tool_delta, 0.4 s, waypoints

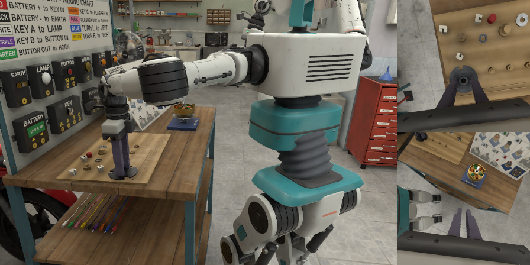R 186 175 1247, -29 96 -5, -19 0 98, 14. L -230 418 777, 1 100 0, 9 0 100, 38. Base. Camera 1264, 0 36 93, 100 -1 0

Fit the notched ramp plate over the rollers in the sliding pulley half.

L500500500500500500477 B500500500
